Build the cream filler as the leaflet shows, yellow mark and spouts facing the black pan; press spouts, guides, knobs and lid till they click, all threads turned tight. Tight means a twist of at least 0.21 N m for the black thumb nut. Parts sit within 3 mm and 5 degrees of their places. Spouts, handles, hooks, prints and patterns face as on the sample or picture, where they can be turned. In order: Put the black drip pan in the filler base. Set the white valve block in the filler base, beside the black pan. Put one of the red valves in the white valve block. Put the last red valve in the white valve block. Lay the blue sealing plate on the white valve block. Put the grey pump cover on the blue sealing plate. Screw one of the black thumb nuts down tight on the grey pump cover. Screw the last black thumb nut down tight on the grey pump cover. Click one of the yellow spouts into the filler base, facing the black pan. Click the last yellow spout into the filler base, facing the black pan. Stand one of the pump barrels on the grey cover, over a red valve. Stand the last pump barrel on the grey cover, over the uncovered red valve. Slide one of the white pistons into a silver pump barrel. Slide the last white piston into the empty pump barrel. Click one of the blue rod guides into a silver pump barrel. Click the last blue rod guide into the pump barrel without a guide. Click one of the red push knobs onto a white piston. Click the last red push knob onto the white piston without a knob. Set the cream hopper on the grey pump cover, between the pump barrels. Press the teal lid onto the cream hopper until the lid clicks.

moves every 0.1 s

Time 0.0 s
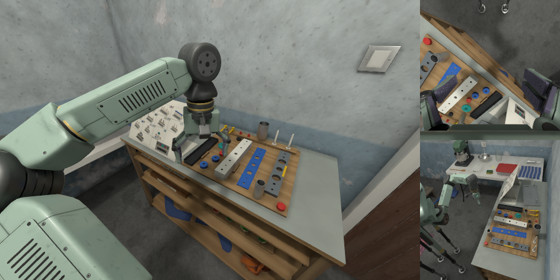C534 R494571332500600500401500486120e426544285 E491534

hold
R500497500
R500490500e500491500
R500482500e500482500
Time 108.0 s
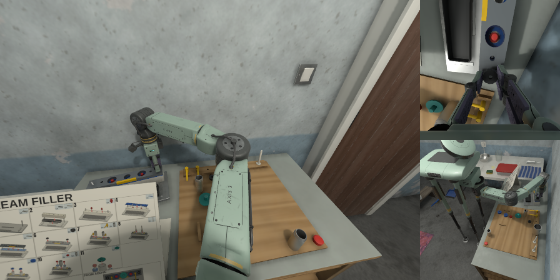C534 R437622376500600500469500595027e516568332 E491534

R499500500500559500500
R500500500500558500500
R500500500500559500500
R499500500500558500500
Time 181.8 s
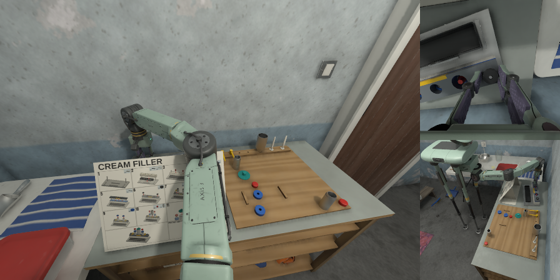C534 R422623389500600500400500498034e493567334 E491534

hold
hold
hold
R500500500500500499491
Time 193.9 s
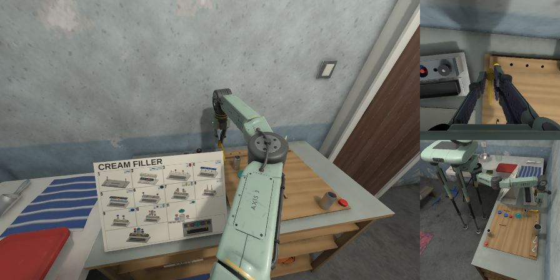C534 R511611416499600510597498523015e536562324 E491534

R450492488498496500500
R452492489498496500500
R454492489498496499500
R457493490498496499500
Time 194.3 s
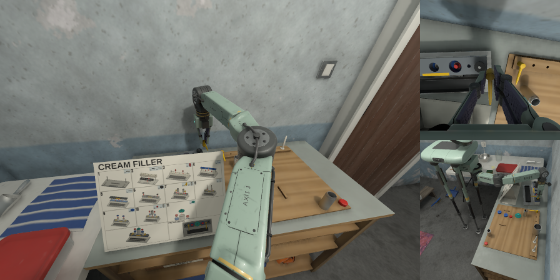C534 R489608411500600507596498529015e528559326 E491534

R466497492498496500500
R475506494
R484515496
R492516498
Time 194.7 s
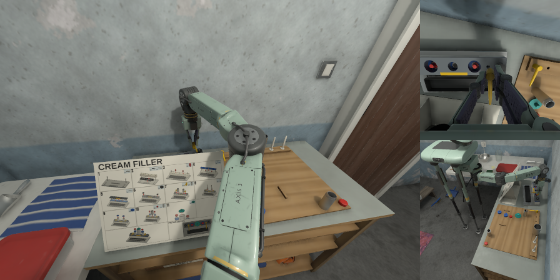C534 R478609408500600505595498532015e524559328 E491534

R497513499
R500507500
hold
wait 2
R501501500
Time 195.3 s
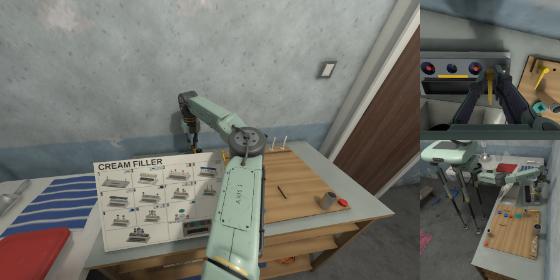C534 R477613408500600505595499532015e524561328 E491534

hold
R501502500500501501500
R500503500501501501500
R500504499
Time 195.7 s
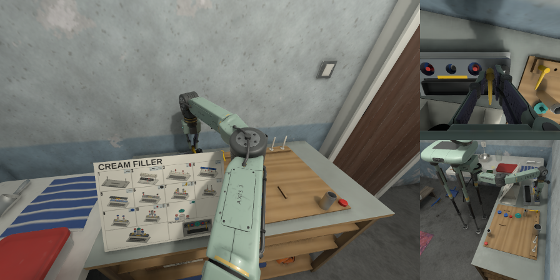C534 R477614408499600505595499531015e525561328 E491534

R500504500
R501505500
R500506500
R500506500
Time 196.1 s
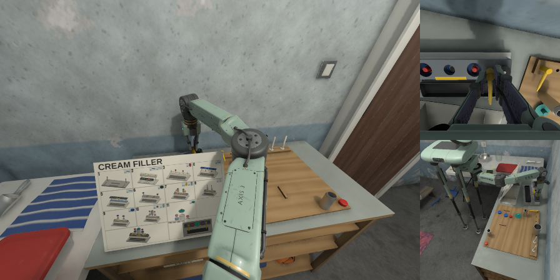C534 R477616408499600506595499531015e526562328 E491534

R500506500
R500506500
R500505500
hold
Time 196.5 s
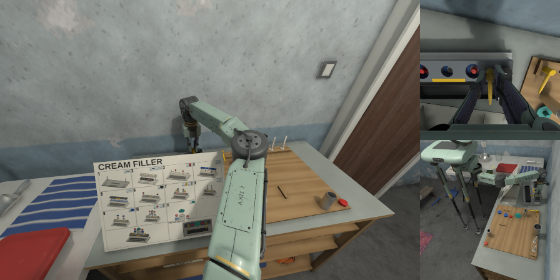C534 R477619408499600506595499531015e526563328 E491534

hold
R500503500
R500506500
R500508500
R500511500
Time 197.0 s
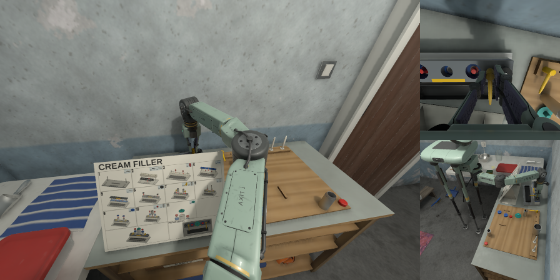C534 R477619408499600507595499531015e527564328 E491534

R500514500
R501516500
hold
hold
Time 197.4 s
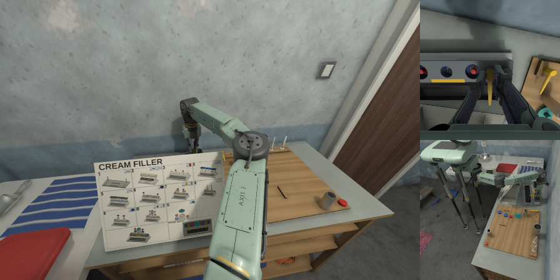C534 R477620408498600507595499531015e527564328 E491534

R500515500
hold
R500514500
R500511500
R500507500
R500503500
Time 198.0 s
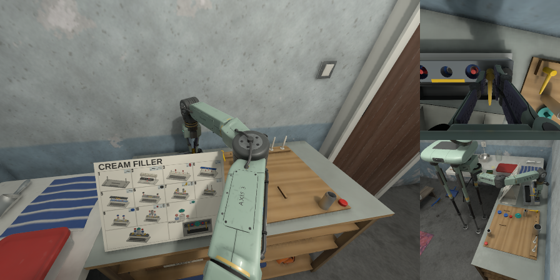C534 R477619408498600507595499531015e527564328 E491534

R500501500499500499511
R500500500
hold
hold
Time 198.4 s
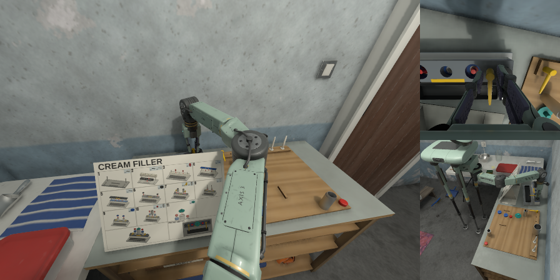C534 R477619408499600506595499531026e527564328 E491534

hold
hold
R500492500
R501482500
R508474502
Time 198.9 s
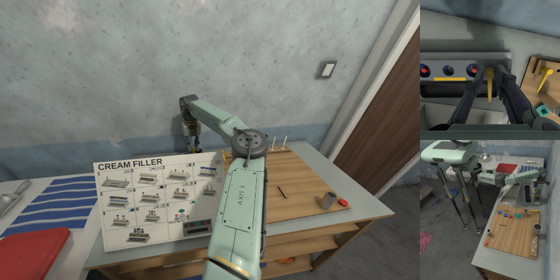C534 R478616408499600506595499531026e526562328 E491534

R517474505500500500504
R532485509500503500500
R544499512500506501500
R550507514499506501500
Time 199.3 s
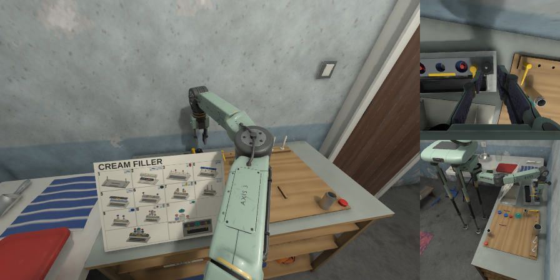C534 R490609411499600506596499527031e529560326 E491534

R552509514500506500500
R550509514500506500500
R546510513500506500500
R535517510500504499500
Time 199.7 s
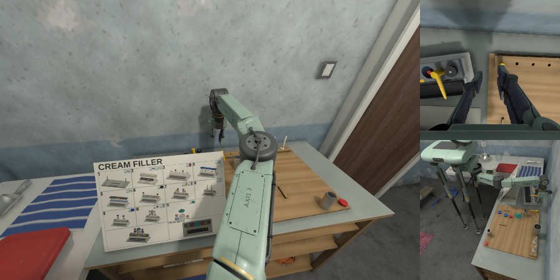C534 R512613417498600505598501518031e532563326 E491534

R523522506
R511520503
R503513501
R500507500
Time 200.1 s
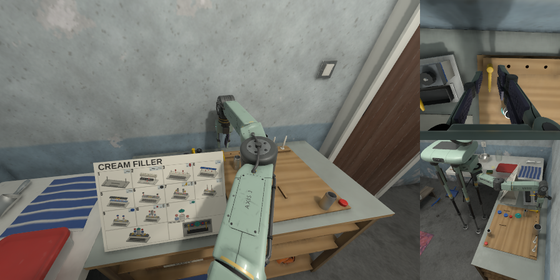C534 R518620419499600505599500517031e533568326 E491534

hold
hold
hold
R500505500
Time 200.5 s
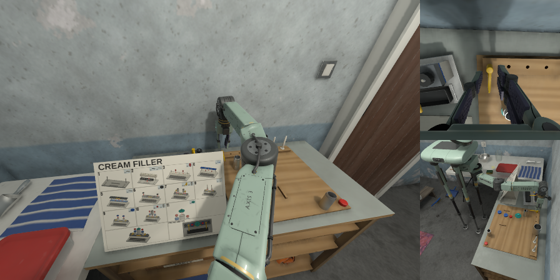C534 R519622419500600506599499517030e533568326 E491534

R500512500500501501500
R500519500
R499521500
R500516500
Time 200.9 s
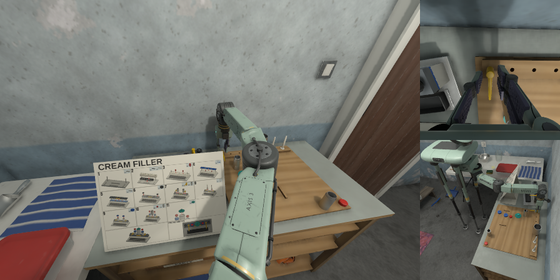C534 R518629419499600505599500516030e535571326 E491534

R500510500
R500504500
hold
hold
R500500500500500500470
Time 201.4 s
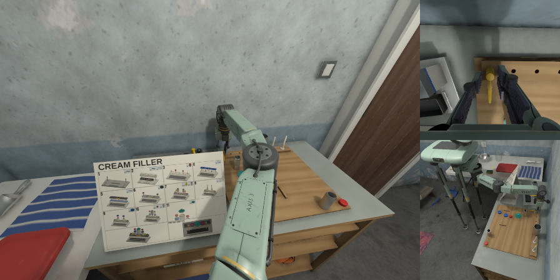C534 R518631419499600505599500516030e535572326 E491534

hold
hold
hold
hold
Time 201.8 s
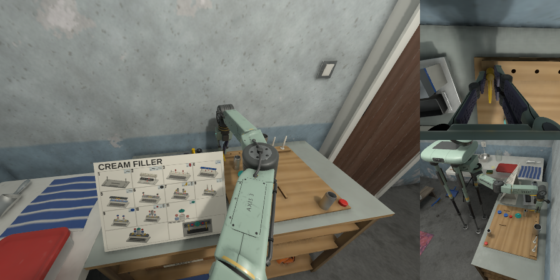C534 R518631419499600505599500516016e535572326 E491534

hold
hold
hold
hold
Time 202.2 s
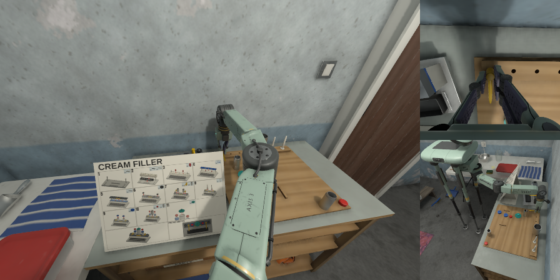C534 R518631419499600505599500516016e535572326 E491534

hold
hold
hold
R500492500
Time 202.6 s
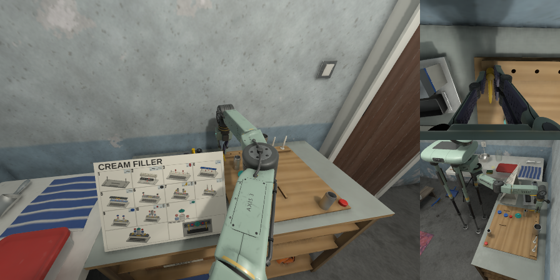C534 R518631419499600505599500516015e535572326 E491534

R500481500
R496467499
R491457497
R481455494
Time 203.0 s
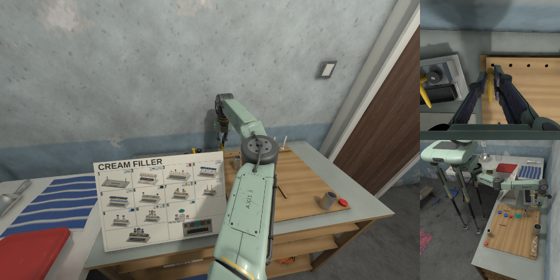C534 R516616418499600506599500516015e533566326 E491534

R469462490
R458473487499498499500
R453484485498496499500
R449491485498496499500
